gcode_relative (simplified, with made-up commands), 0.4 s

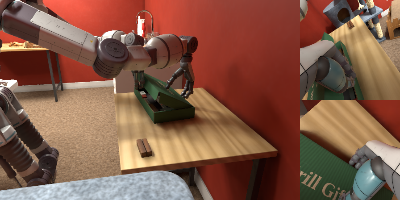R 788 28 85, -59 -8 -80, 79 12 -60, 87, tips 21 5 154, 30 113 155, 5 112 154. L 591 96 103, 0 0 -100, -13 99 0, 0, tips 21 -50 152, 31 -65 155, 6 -62 153. Base. Camera 459 -1064 502, 16 91 -38, 98 -17 -1

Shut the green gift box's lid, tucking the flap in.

T1 G91 G1 X-3.7 Y-0.2 Z-5.1 A1.0 B-6.6 C0.0 S86.1
T1 M100 (index) 0.0 -1.2 0.1
T2 G91 G1 X-1.0 Y-0.4 Z-14.3 A0.7 B-7.3 C-0.2 S0.3
